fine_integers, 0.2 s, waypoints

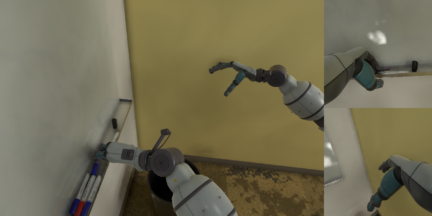R 791 20 780, 38 72 -58, 91 -17 39, 119, tips 21 -14 152, 30 130 154, 6 130 155. L 735 635 734, 65 6 -76, -43 -79 -44, 36, tips 21 -30 153, 30 -86 155, 6 -86 154. Camera 180 822 1427, 61 -46 -64, -60 -80 0
79094,1968,77969,-18154,-18251,-12745,11900,2129,-1357,15191,2995,12960,15360,575,13027,15451,73545,63478,73444,-25724,8445,-9202,3561,2150,-2995,15321,2964,-8586,15450,601,-8606,15446

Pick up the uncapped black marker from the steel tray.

79039,2048,77906,-18147,-18241,-12731,11900,2124,-1353,15192,2996,12954,15362,572,13022,15453,75600,61455,74229,-24461,8718,-7137,3510,2169,-2979,15316,2961,-8588,15448,603,-8666,15439
